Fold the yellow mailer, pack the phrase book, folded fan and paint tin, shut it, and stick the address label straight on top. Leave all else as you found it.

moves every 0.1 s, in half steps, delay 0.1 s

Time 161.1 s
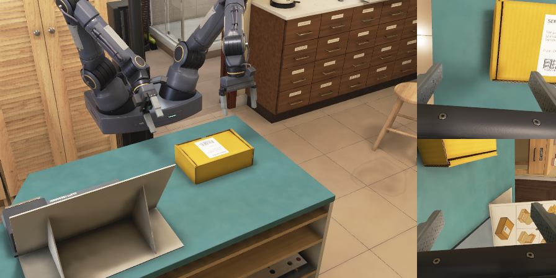C533 R460707600541558429528418450110e382619661 L531706626513597478413500450110e524630715

hold
hold
hold
hold
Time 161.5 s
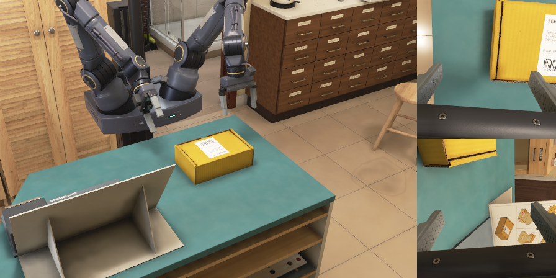C533 R460707600541557429528418450110e382619661 L531706626513597478413501450110e524630715

hold
hold
hold
hold
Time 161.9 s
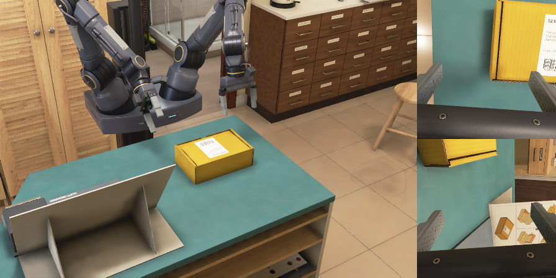C533 R460707600541557429528418450110e382619661 L531706626513597478413501450110e524630715

done
